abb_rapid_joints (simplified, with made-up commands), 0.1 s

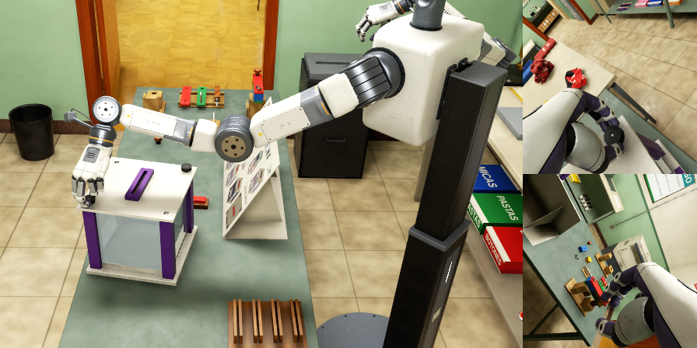R joints -20 64 43 127 91 -71 -43, 429 -381 424, 42 -10 -90, 52 84 15, 22, tips 15 28 124, 24 65 125, 6 66 125, -10 41 66, -21 39 59. L joints 49 31 21 46 -34 -92 73, 524 700 241, 0 0 -100, 41 -91 0, 20, tips 16 -30 124, 24 -65 125, 7 -66 125, -9 -40 59, -21 -40 53. Torso joints 862. Base. Camera -586 1365 1134, 54 -64 -54, -75 -66 5
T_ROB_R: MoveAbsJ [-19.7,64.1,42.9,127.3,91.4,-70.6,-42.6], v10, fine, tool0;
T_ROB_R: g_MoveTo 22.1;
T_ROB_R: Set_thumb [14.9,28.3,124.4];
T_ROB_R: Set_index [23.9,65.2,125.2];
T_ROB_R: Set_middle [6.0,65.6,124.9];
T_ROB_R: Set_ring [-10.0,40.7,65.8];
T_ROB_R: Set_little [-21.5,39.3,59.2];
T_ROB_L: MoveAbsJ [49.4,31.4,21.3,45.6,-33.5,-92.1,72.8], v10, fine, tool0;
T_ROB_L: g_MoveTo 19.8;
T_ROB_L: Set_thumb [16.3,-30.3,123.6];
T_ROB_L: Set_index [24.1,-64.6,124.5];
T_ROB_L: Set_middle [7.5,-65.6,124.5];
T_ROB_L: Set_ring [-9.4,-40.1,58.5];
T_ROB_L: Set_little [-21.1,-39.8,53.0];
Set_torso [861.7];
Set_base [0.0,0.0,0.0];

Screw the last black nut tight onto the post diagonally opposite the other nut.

T_ROB_R: MoveAbsJ [-19.7,64.1,43.0,127.5,91.3,-70.7,-42.5], v10, fine, tool0;
T_ROB_R: g_MoveTo 22.3;
T_ROB_R: Set_thumb [14.6,27.5,124.6];
T_ROB_R: Set_index [23.9,65.1,125.2];
T_ROB_R: Set_middle [5.9,66.3,124.9];
T_ROB_R: Set_ring [-10.0,40.6,65.3];
T_ROB_R: Set_little [-21.2,39.3,59.2];
T_ROB_L: MoveAbsJ [45.1,31.5,22.2,52.0,-29.8,-89.9,64.5], v300, fine, tool0;
T_ROB_L: g_MoveTo 4.6;
T_ROB_L: Set_thumb [18.3,-59.3,111.6];
T_ROB_L: Set_index [22.1,-50.6,120.5];
T_ROB_L: Set_middle [5.5,-50.6,118.5];
T_ROB_L: Set_ring [-9.5,-41.0,56.9];
T_ROB_L: Set_little [-21.0,-40.6,52.3];
